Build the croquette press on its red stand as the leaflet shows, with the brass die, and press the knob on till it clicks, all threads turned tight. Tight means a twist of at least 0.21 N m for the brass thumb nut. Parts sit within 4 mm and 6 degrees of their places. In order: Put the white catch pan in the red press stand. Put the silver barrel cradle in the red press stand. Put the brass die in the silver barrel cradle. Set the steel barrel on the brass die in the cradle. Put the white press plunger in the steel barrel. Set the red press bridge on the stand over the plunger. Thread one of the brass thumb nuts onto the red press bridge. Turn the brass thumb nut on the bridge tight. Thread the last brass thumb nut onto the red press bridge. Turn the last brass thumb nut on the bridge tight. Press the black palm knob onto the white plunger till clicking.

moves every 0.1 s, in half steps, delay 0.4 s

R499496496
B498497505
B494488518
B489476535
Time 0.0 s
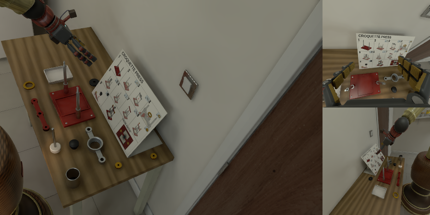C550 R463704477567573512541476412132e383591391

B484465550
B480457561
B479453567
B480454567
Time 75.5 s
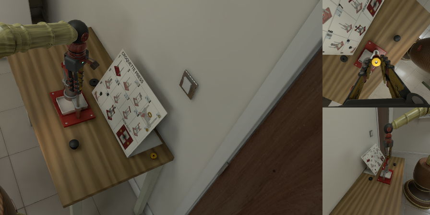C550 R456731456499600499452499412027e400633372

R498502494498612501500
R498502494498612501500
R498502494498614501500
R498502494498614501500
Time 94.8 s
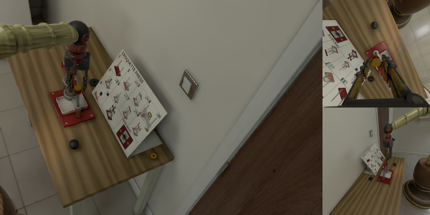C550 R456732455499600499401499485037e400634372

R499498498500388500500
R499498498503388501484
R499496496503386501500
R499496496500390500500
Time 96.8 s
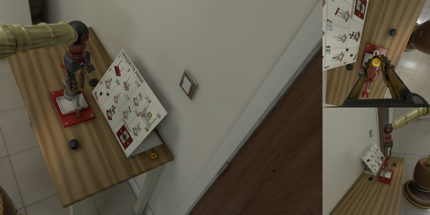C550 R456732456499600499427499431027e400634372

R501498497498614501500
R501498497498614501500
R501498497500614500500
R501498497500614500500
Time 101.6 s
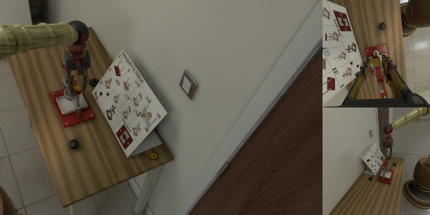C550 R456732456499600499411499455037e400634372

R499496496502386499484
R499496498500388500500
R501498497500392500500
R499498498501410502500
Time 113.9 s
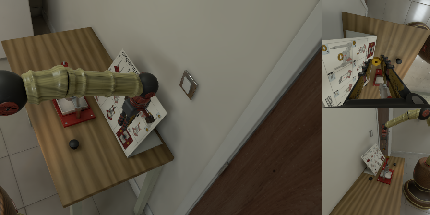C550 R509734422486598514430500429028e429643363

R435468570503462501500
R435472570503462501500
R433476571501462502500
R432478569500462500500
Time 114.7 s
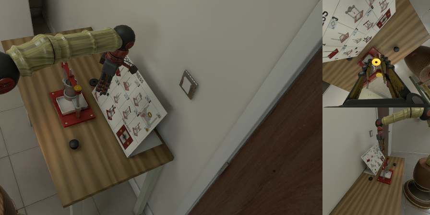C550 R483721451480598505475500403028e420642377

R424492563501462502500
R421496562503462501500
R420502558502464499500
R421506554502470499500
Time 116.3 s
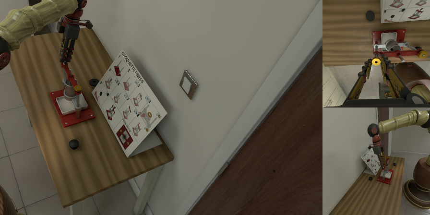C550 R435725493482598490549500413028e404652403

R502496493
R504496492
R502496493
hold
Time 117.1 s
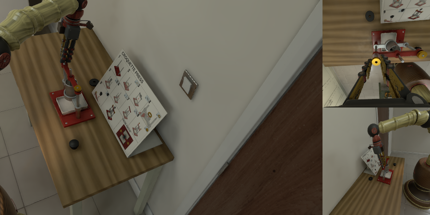C550 R435725492482598490549500413028e405652403

R499514498500500500500
R501512496
R501512496
hold
hold
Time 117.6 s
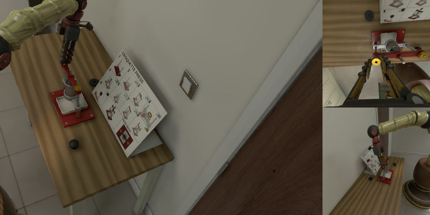C550 R435728493482598489549499413028e405653404

hold
R501496496500500500513
hold
hold
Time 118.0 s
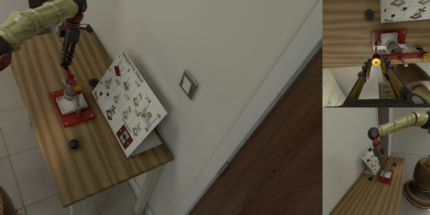C550 R435730493482598489549499413028e405653404

hold
hold
hold
R499490498
R501480497
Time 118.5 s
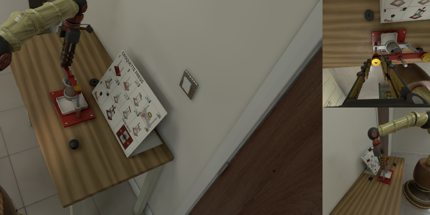C550 R435730493482598489549499413037e405653404

R502472499503496497506
R504468499506488494500
R501470497510480491500
R501474496513476487500
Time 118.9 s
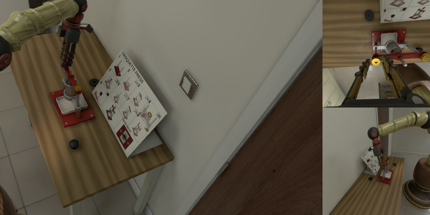C550 R435729493482598489549499413041e405653404

R496482495512474485500
R494488494510476486500
R494492496507480489500
R496496495506486492500
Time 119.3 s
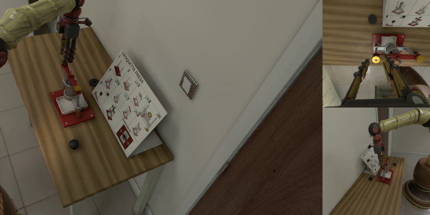C550 R436724493488599493557501418047e403651402

R496500495504490494500
R496500495503494495500
R498500494501496497500
R499500496
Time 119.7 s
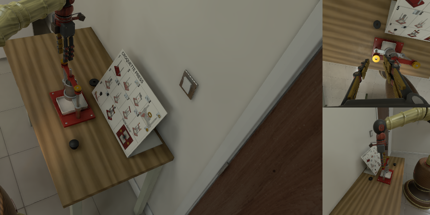C550 R435722492498600498570500429047e398645396

hold
hold
hold
R499504496
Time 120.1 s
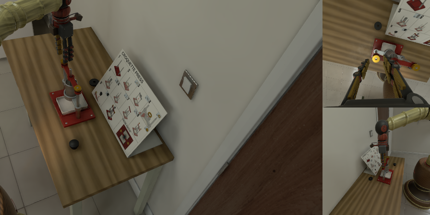C550 R434723492500600500573499432047e397644394

R499516496
R499526496
R499528496502500499475
R499522496
R499510496
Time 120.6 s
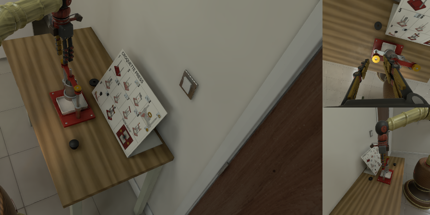C550 R434724492500600500573500432047e397644394

R499504496
hold
hold
hold
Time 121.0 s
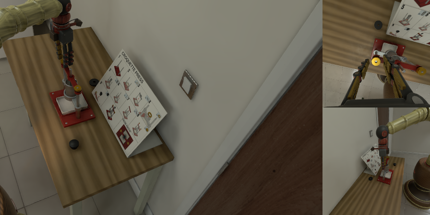C550 R434730492500600500573500432047e397644394

hold
hold
hold
hold
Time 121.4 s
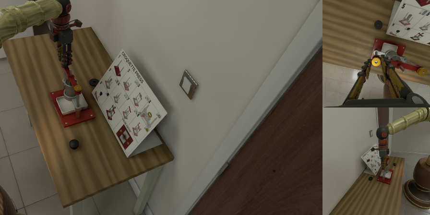C550 R434731492500600500573500432028e397644394

R501496497500522500490
R501496497500548500500
R501496496500578500500
R501496496500600500500
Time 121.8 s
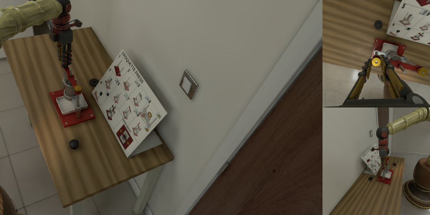C550 R434731492500600500573500432027e397644394

R501496496500610500500
R501496496500610500500
R501496496500610500500
R503496495501612502500
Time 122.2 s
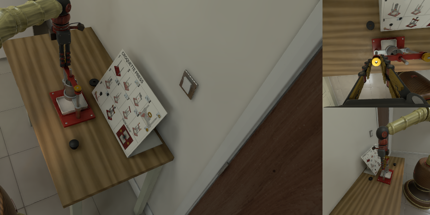C550 R434731492501600500539500408027e397645394

R502496493501612502500
R500496494500612500500
R500496494500612500500
R500496494500612500500
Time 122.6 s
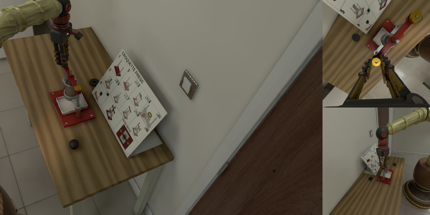C550 R434731492501600500461500408027e397645395

R500496494498612501500
R500496494498610501500
R499496492500610500500
R497496492500612500500
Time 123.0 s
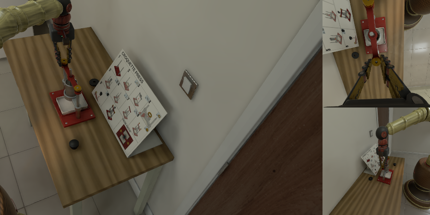C550 R434731492500600500406500465027e397645395

R497496492498612501500
R498496494499612503500
R498496494501612502500
R498496494500612500500
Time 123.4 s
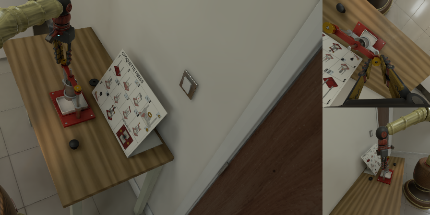C550 R435731492500600500410500544027e397645395

R498496494500610500500
R496496495501610502500
R496496495501612502500
R497496497501612502500
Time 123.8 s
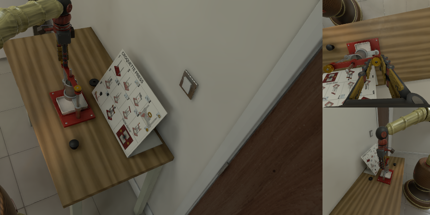C550 R435731492500600500470500595027e397645395

R497496497500612500500
R499496496500612500500
R499496496501610502500
R499496496501606502510
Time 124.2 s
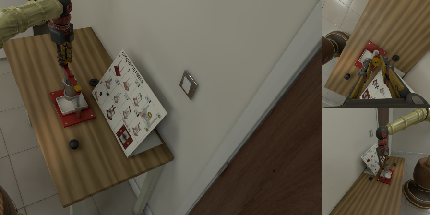C550 R435731492500600500549500587027e397645395

R499496496500588500500
R499496498500564500500
R499496498500534500500
R499496498500512500500
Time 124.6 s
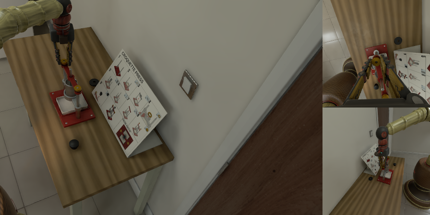C550 R434731492500600500597500525027e397645395

hold
hold
hold
hold
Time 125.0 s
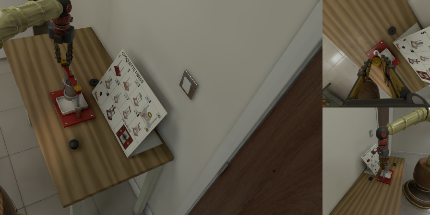C550 R434731492500600500599500486034e397645395

R501496496500478500500
R501496496500454500500
R499496496500426500500
R499496496500406500500
R499496496500396500500
R499496496500394500500
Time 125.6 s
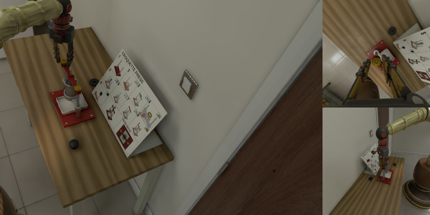C550 R434731492500600499600500491037e397645395

R499496498501394502500
R501496497501394502500
R501496496500394500500
R499496496502394499500
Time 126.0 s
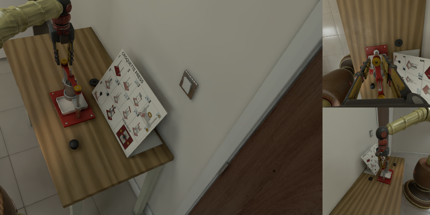C550 R434731492500600499585500552037e397645395

R499496496502394499500
R501496496500394500500
R501496497500394500500
R499496498500394500500
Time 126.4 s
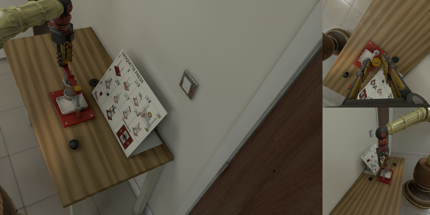C550 R434731492500600499524501597037e397645395

R499496496499394498500
R499496496499394498500
R499496498500396500500
R499496498500396500500
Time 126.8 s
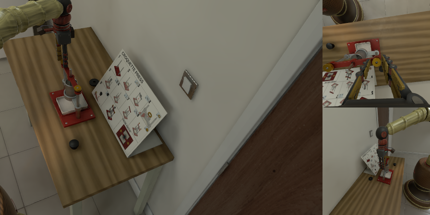C550 R434731492500600499449500586037e397645395

R501496496500394500500
R499496496500394500500
R499496496500394500500
R499498498500394500500
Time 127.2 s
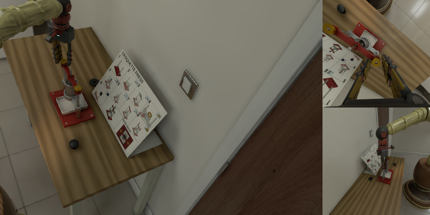C550 R434731492500600499403501525037e397645395

R501498497500394500500
R501496497500394500500
R499494496502394499500
R499496496502394499500
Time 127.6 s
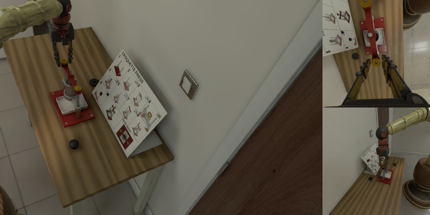C550 R434731492500600499413500450037e397645395

R499496496500394500500
R499496498500394500484
R499496498500394500500
R499496496500398500500
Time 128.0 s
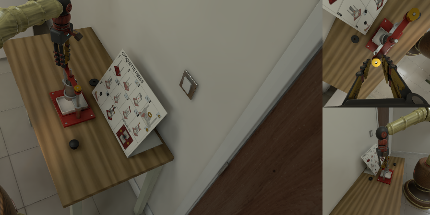C550 R434731492500600500474500404037e397645395

R499496496500416500500
R499496496500442500500
R501496496500488500500
R501496496502534499500
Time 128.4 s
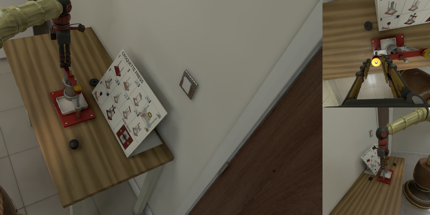C550 R434731492500600500549500413037e397645395

R501496496502572499500
R501496496500596500490
R501496496500606500500
R501496496500606500500
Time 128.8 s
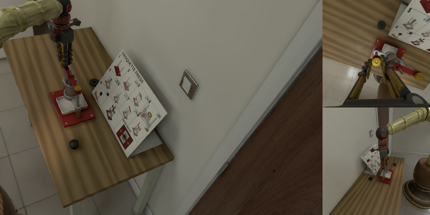C550 R434731492500600500580500440028e397645395

R501496496501606502500
R500496494501608502500
R500496494500608500500
R500496494500608500500
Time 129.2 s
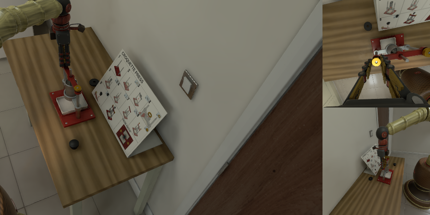C550 R434731492501600500529500404027e397644395

R500496494500608500500
R500496494500608500500
R500496494500608500500
R500496494500608500500
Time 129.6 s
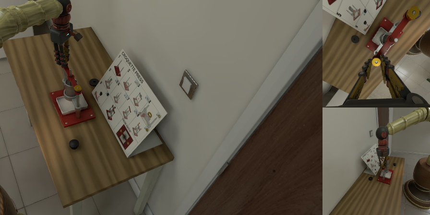C550 R434731492500600500454500411027e397644395

R498496494500606500500
R498496494500606500500
R498496494500608500500
R498496494500608500500
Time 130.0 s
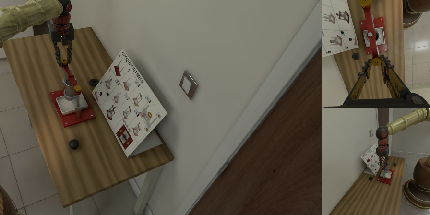C550 R434731492500600500405500469027e397644395

R498496494501608502500
R498496494501608502500
R498496494500608500500
R498496494500606500500
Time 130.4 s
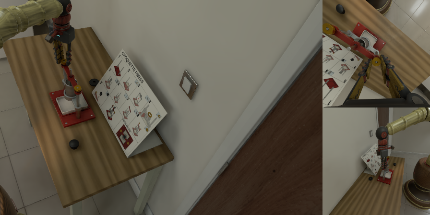C550 R435731492501600499411501545027e397645395

R498496494501606502500
R499496496501608502500
R499496496500608500500
R499496496500608500500
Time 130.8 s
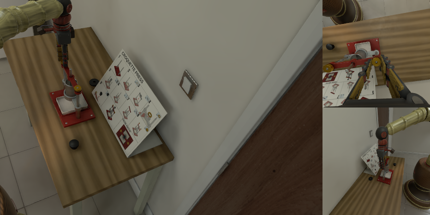C550 R435731492500600499468501595027e397645395

R499496496500606500500
R499496496500598500500
R499496496500562500500
R499496496500524500500
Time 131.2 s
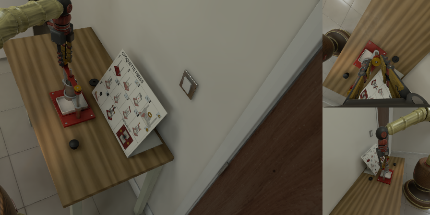C550 R434731492500600500544500590027e397645395

hold
hold
R499496496500544500500
R499496496500584500510
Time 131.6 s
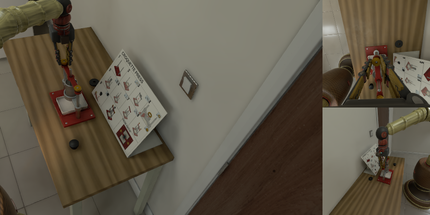C550 R434732492500600500590500544027e397644395

R499496496500582500500
R501496496500560500500
R501496496500534500500
hold
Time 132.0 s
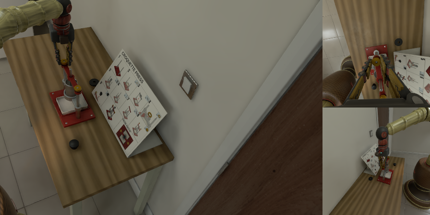C550 R434732492500600500595500532027e397644395

R499496498
hold
hold
hold
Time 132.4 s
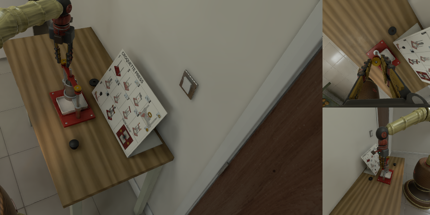C550 R434732492500600500599500486034e397644395

R499496496502478499500
R499496496502452499500
R499496496500426500500
R501496497500406500500
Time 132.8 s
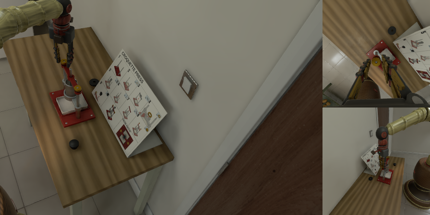C550 R434732492500600500599500485037e397645395

R501496497500396500500
R499496496500394500500
R499496496500394500500
R499496496500394500500
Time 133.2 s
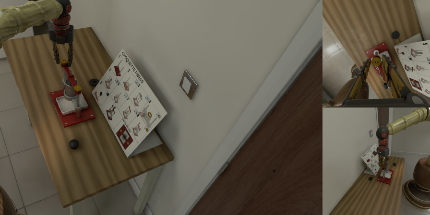C550 R434732492500600500599500517037e397644395

R501496497500396500500
R499496498500396500500
R499496496500394500500
R499496496500394500500
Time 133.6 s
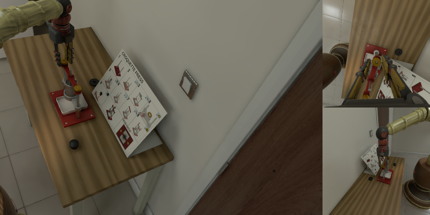C550 R434732492500600500559500581037e397644395

R501496496500394500500
R501498496500394500500
R499498496500394500500
R499496498500394500500
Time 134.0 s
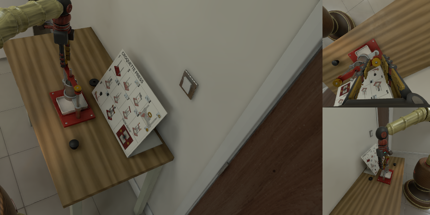C550 R434731492500600499485501599037e397645395

R499496498500394500500
R501496496500394500500
R499496496502394499500
R499496496502394499500
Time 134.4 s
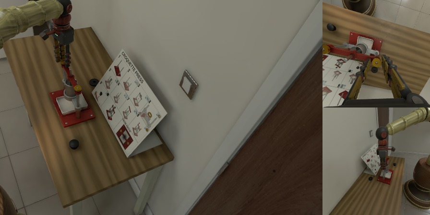C550 R434732492500600499420500560037e397645395

R499496496500394500500
R501496497499394498500
R501496497500396500500
R499496496500396500500
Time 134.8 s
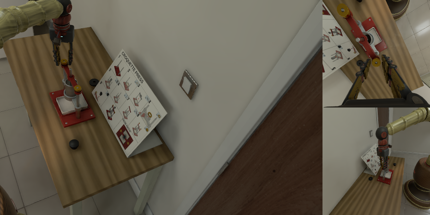C550 R434732492500600499401500486037e397645395

R499496498502394499500
R499496498502394499500
R499496496500394500500
R499496496500394500484
